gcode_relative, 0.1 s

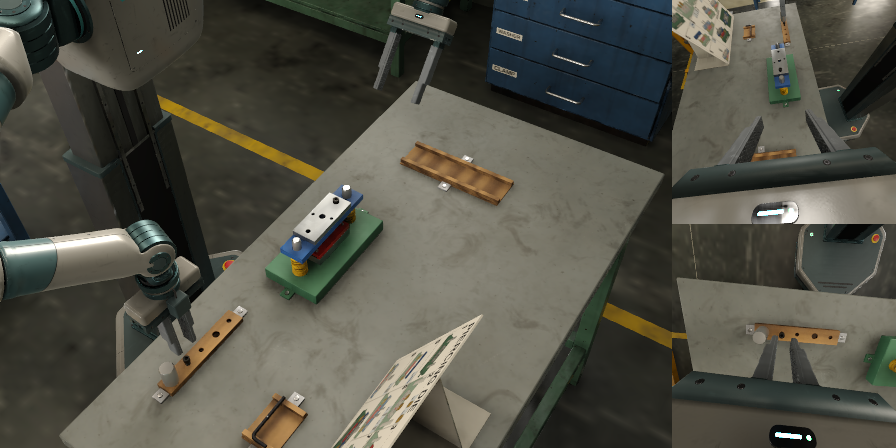R 387 -355 82, -1 1 -100, 10 100 1, 23. L 464 280 240, -2 -64 -77, -100 4 0, 79. Base. Camera 1090 -808 1214, -40 54 -74, 84 55 -6

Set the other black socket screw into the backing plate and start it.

T1 G91 G1 X0.1 Y-0.1 Z-2.5
